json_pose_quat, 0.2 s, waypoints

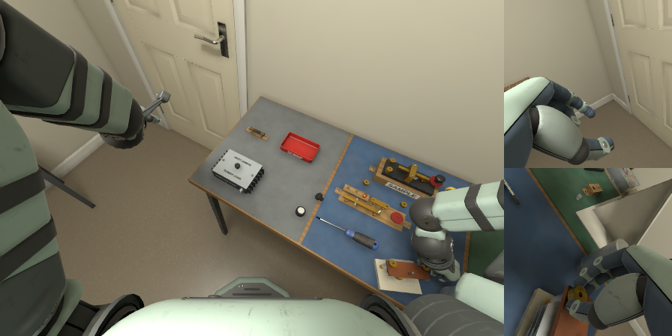R 216 -481 81, 0 -1 -100, -38 -93 1, 12, tips 12 25 104, 20 51 105, 5 50 105, -8 34 54. L 540 261 330, 53 -19 -83, -56 -81 -18, 18, tips 13 -18 105, 13 -61 106, 6 -37 62, -9 -34 55. Base. Head 0 58. Camera 123 -2 746, 53 0 -85, 0 -100 0
{"right": {"position": [0.216, -0.481, 0.081], "rotation": [0.003, 0.981, -0.192, 0.003], "gripper": 0.012, "thumb": [0.012, 0.025, 0.104], "index": [0.020, 0.051, 0.105], "middle": [0.005, 0.050, 0.105], "ring": [-0.008, 0.034, 0.054]}, "left": {"position": [0.540, 0.261, 0.330], "rotation": [0.003, 0.905, -0.311, 0.292], "gripper": 0.018, "thumb": [0.013, -0.018, 0.105], "index": [0.013, -0.061, 0.106], "middle": [0.006, -0.037, 0.062], "ring": [-0.009, -0.034, 0.055]}, "base": [0.000, 0.000, 0.000], "head": [0.001, 1.013]}

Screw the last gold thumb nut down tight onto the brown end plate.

{"right": {"position": [0.216, -0.480, 0.079], "gripper": 0.000, "thumb": [0.014, 0.041, 0.099], "index": [0.018, 0.042, 0.102], "middle": [0.004, 0.040, 0.100], "ring": [-0.008, 0.034, 0.052]}, "left": {"index": [0.012, -0.061, 0.105]}, "head": [-0.002, 1.011]}
